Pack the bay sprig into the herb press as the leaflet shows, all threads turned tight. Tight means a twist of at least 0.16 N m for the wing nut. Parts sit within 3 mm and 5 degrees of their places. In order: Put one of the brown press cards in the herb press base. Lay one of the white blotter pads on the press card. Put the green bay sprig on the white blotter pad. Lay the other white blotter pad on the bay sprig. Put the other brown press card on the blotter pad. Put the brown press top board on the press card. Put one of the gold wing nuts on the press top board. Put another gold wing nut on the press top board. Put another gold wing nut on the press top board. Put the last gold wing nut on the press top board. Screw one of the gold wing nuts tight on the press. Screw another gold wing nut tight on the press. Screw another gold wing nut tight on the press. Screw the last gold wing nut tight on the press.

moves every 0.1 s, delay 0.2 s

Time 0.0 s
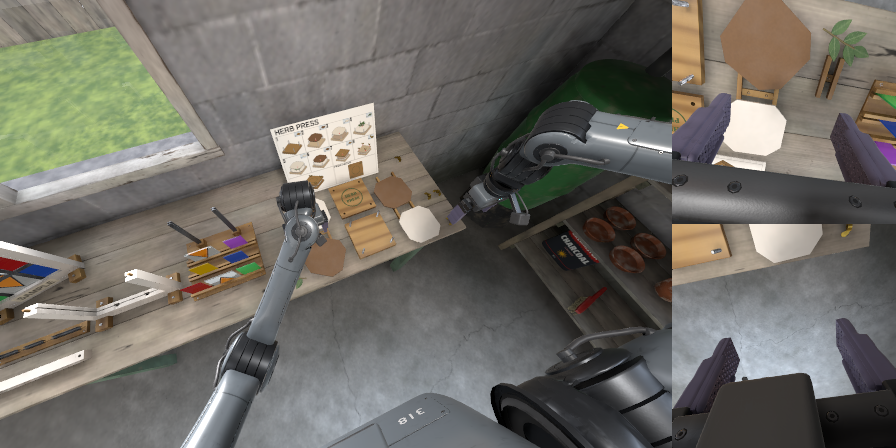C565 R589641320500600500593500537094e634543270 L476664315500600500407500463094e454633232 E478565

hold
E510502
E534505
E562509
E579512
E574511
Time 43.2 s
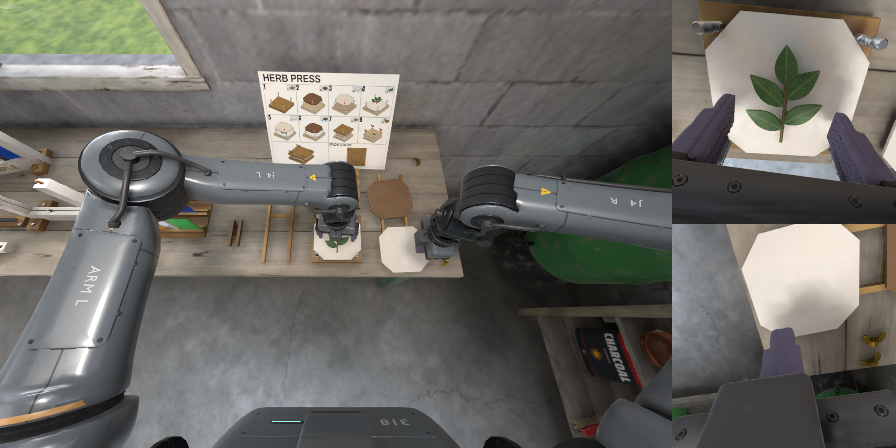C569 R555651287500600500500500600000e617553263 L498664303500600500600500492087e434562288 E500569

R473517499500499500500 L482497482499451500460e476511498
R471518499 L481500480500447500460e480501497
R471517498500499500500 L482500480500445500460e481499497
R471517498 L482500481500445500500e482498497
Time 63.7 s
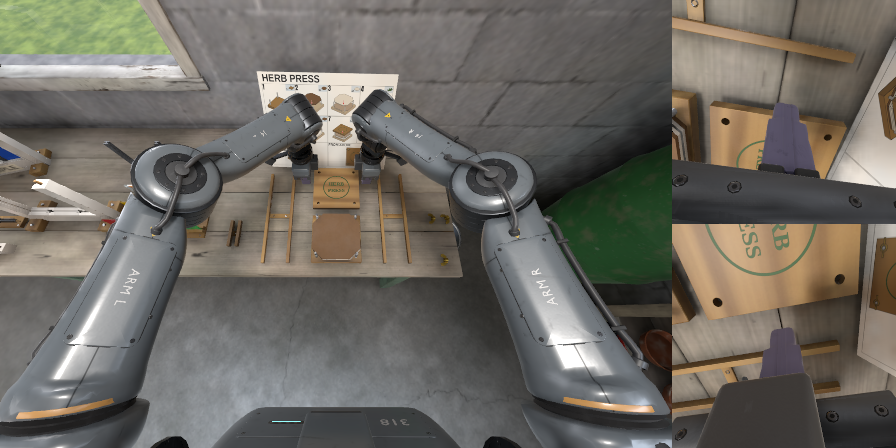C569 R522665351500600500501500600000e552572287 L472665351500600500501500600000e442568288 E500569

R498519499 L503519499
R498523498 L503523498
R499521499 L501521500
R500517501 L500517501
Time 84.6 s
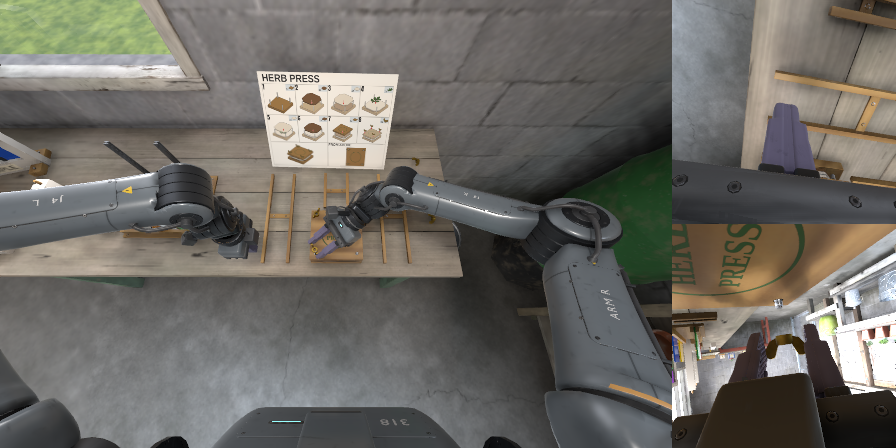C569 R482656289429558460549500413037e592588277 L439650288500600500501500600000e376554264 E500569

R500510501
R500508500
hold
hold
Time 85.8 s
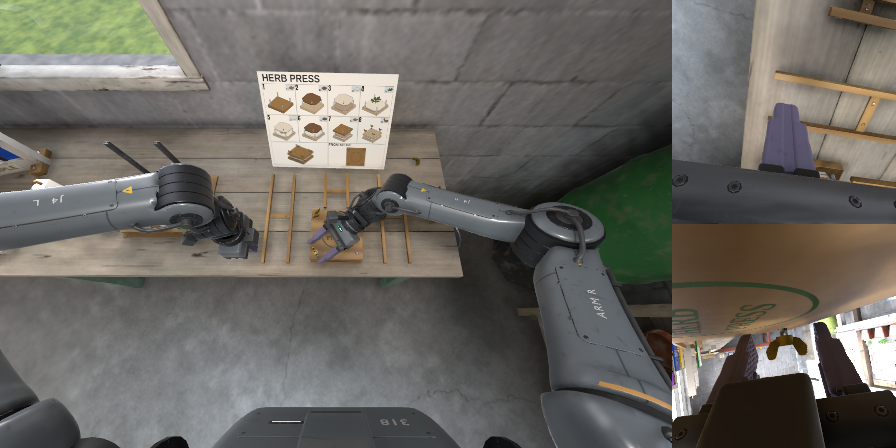C569 R481662289429557459550500413055e590591277 L439650288500600500501500600000e377554264 E500569

R508484504500500499500
R518479509501501495500
R529480513501502491500
R542492517501504483500
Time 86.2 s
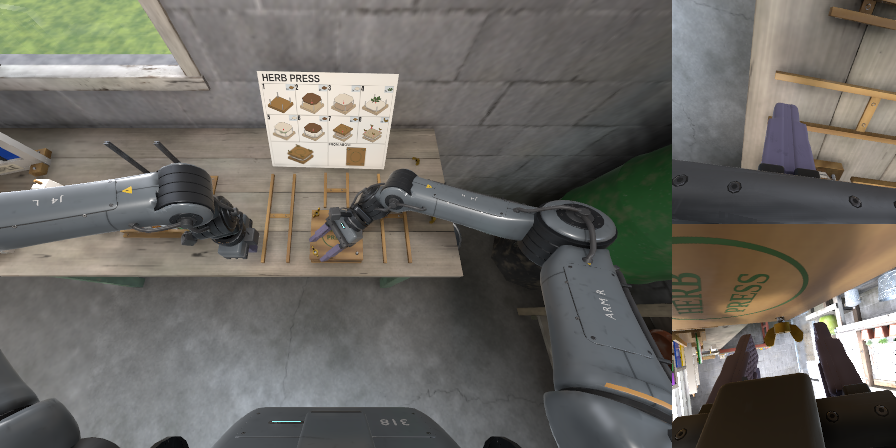C569 R483659290429557459549500413055e592589277 L439650288500600500501500600000e376554264 E500569

R551506519502506477500
R556512519503507474500
R557513519504507473500
R558513520505507473500
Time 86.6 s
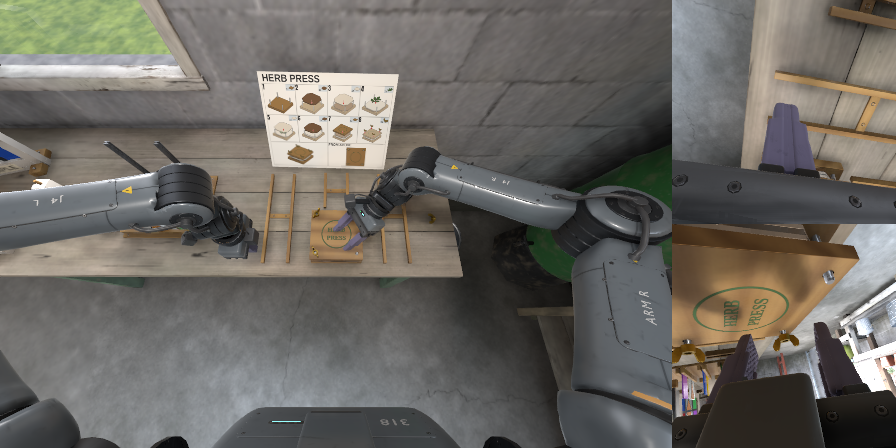C569 R504656298445577466541489409055e597578277 L439650288500600500501500600000e376554264 E500569

R558513521506507473500
R558512521507507473500
R558511521508507473500e491482506
R558511520508507473500e487481507
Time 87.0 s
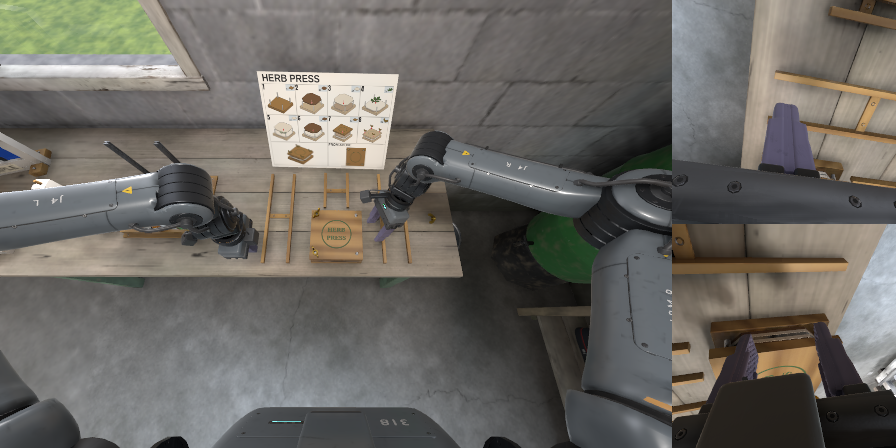C569 R529662306477595477524483405055e598569278 L439650288500600500501500600000e376554264 E500569

R559510520509507474500e485483506
R559509521510507474500e484490507 Le500499500
R558508520510506475500e483498507
R547506517508505479500
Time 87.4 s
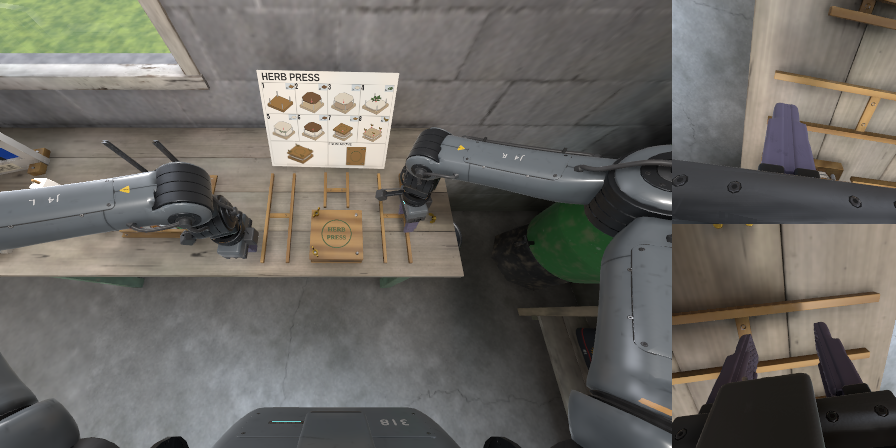C569 R552664314509599489510488401055e594560280 L440649288500600500501500600000e376553264 E500569

R535506512506503484500
R520503507504502491500
R508502503502501496500
hold
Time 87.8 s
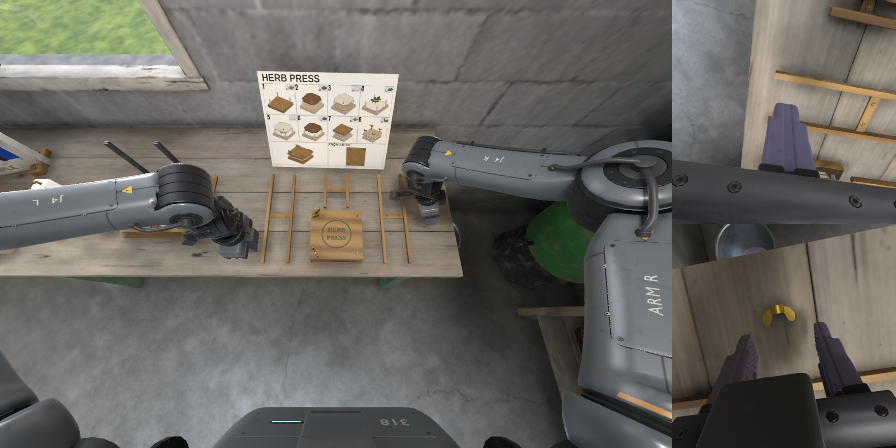C569 R574668322540592498500499400055e588561282 L439650288500600500501500600000e377553264 E500569

hold
hold
R504509501
R508517501
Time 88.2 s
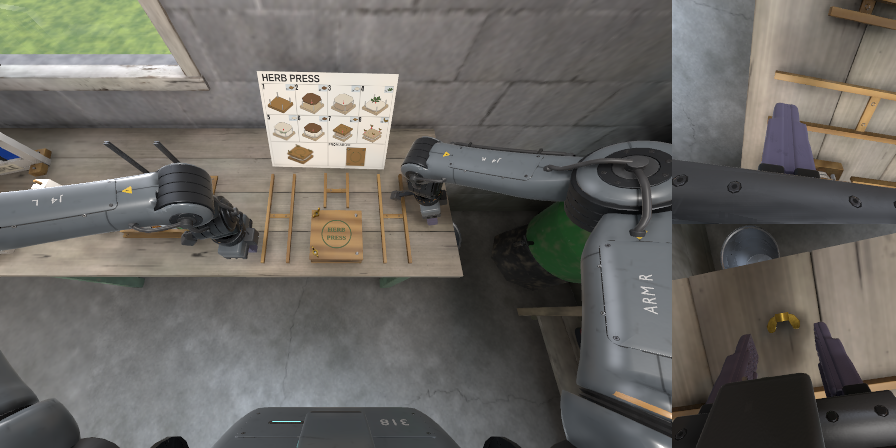C569 R575668322542591499499500400055e587561283 L439650288500600500501500600000e377553264 E500569

R509520500
R509517501501500500500
R507514501
R505509500
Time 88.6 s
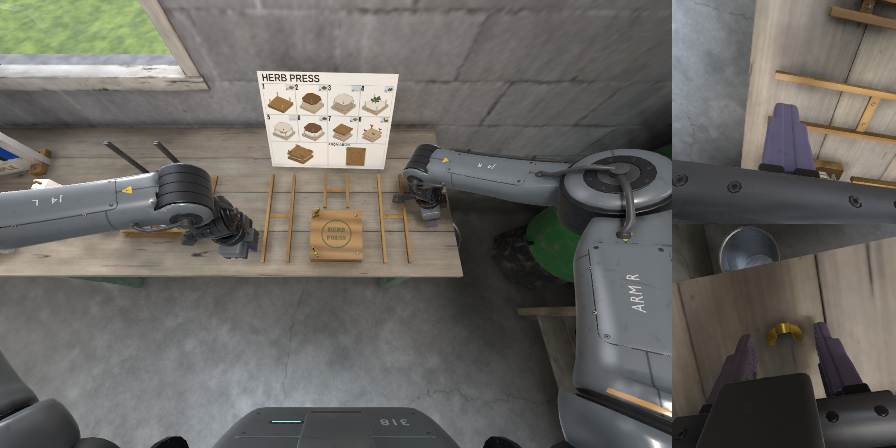C569 R578675322542591499499499400055e587565283 L439650288500600500501500600000e376553264 E500569

R502505500
hold
hold
R499500500500500500460
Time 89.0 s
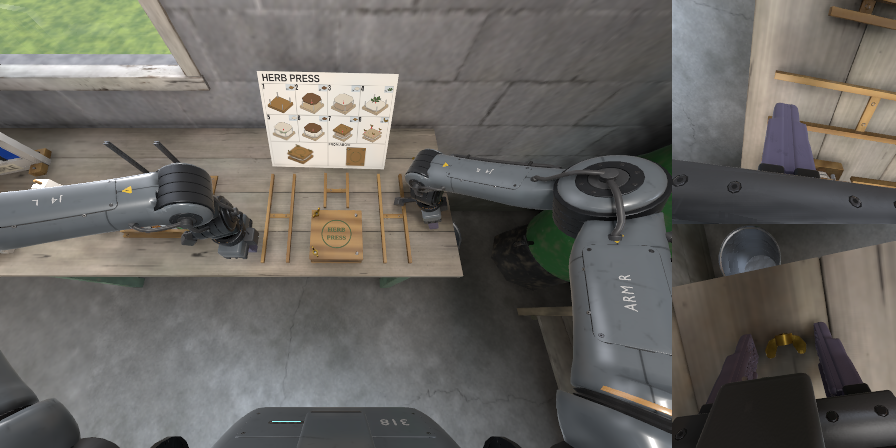C569 R580679322542591500499500400055e588568282 L439650288500600500501500600000e376553264 E500569

R499500500500500500460
R500500500500500500460
hold
R500500500500500500460
hold
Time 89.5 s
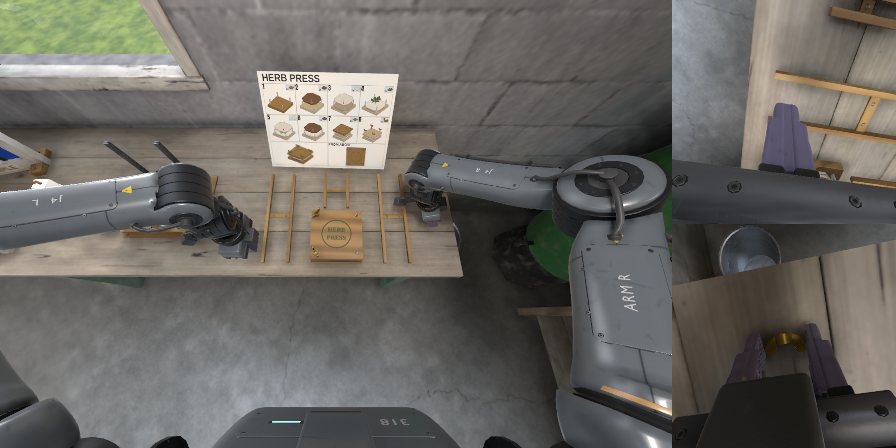C569 R580679322542591500499500400038e588568282 L439650288500600500501500600000e376554264 E500569

R500500500
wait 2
R500490500
R498481499500500501500
R487478493499499510500
R473479485498498520500
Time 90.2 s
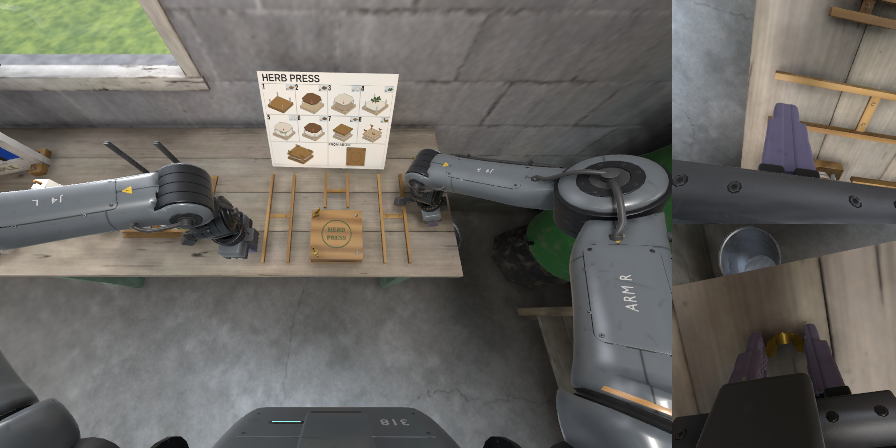C569 R580677322542591500499500400037e588567282 L439650288500600500501500600000e377553264 E500569

R461484478498499529500
R452488474499501535500
R448489473501503537500
R447488473502506538500
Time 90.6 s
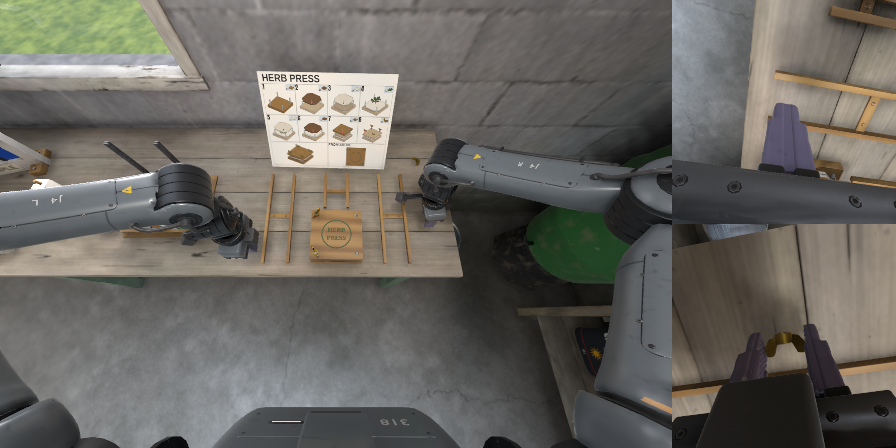C569 R569669317517599499501499400037e602560275 L439650288500600500501500600000e376554264 E500569

R446486474504509538500e543517457
R446484474506512537500
R446483474507515535500
R447483474508518534500
